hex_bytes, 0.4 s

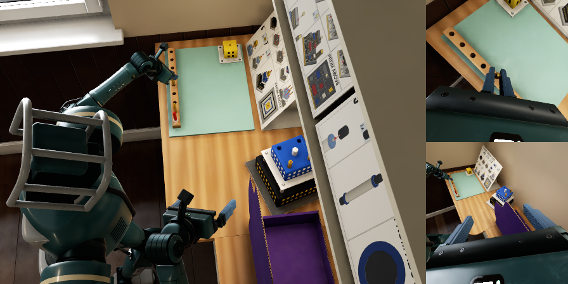R -27 1108 486, 41 56 72, 91 -33 -26, 110. L -174 1536 1198, 44 82 37, 64 0 -77, 11. Base. Camera 1623, -1 86 51, 100 1 0

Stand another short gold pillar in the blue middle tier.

800800800800800800000AE49865087EC80281EEE3800800800
